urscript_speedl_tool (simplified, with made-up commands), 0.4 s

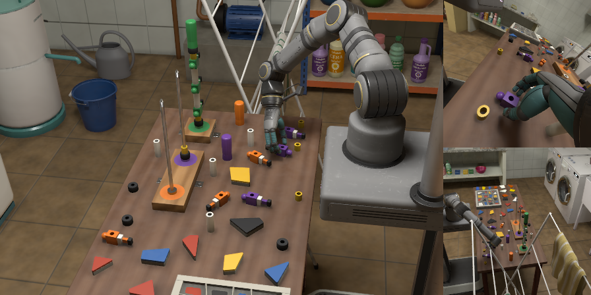R 126 1039 1453, 31 93 -18, -49 0 -87, 37, tips 13 14 104, 20 65 105, 6 64 105. Base. Camera 1069, -3 58 81, 100 4 0

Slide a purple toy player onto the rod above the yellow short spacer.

speedl(in_tool([-0.001, -0.002, 0.011, 0.00, 0.00, -0.01]), a=5)
rq_move(139)
set_thumb([0.000, 0.005, 0.000])
set_index([0.000, -0.002, 0.000])
set_middle([0.000, -0.003, 0.000])
set_base([0.000, 0.000, 0.000])
